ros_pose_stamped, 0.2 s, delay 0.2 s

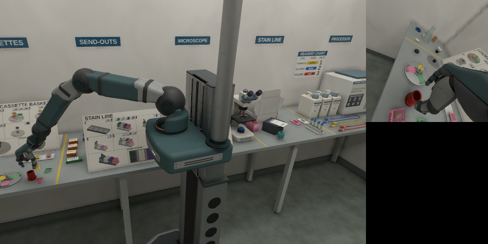R 673 -358 78, 1 0 -100, 85 -52 1, 31, tips 15 15 124, 15 78 126, 6 44 74. Base. Camera 326 797 796, -34 -84 -43, -93 36 3
pose: {position: {x: 0.6733, y: -0.3583, z: 0.0784}, orientation: {x: 0.873, y: 0.487, z: 0.002, w: 0.002}}
gripper: {position: 0.0308}
thumb: {thumb_x: 0.0147, thumb_y: 0.0152, thumb_z: 0.1243}
index: {index_x: 0.0149, index_y: 0.0782, index_z: 0.1258}
middle: {middle_x: 0.0065, middle_y: 0.0437, middle_z: 0.0740}
base: {forward: 0.0000, left: 0.0000, turn_left: 0.000}

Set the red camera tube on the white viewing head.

pose: {position: {x: 0.6718, y: -0.3571, z: 0.0419}, orientation: {x: 0.873, y: 0.487, z: 0.002, w: 0.003}}
thumb: {thumb_x: 0.0148, thumb_y: 0.0149, thumb_z: 0.1243}
index: {index_x: 0.0149, index_y: 0.0784, index_z: 0.1258}
middle: {middle_x: 0.0065, middle_y: 0.0437, middle_z: 0.0732}
